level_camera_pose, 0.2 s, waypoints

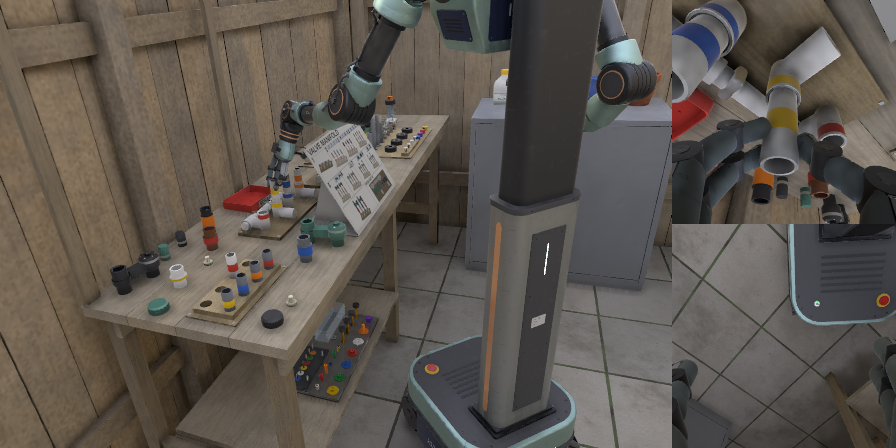R 577 702 1390, -1 100 0, -92 -1 -39, 126, tips 0 -75 146, 12 74 147, -12 74 147. L -240 544 1448, -38 91 -15, 39 1 -92, 16, tips 0 16 144, 12 -17 145, -12 -17 146. Base. Camera 1451, -3 43 90, 100 8 0
R644676597499600500408499461126t500500500i500500500m500500500 L440636612462591485539501408016t500500500i500500500m500500500 B500500500

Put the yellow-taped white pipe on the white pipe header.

R643675598500600500408500461126 L440636612464592484539500408001t500467481i500525489m500528487
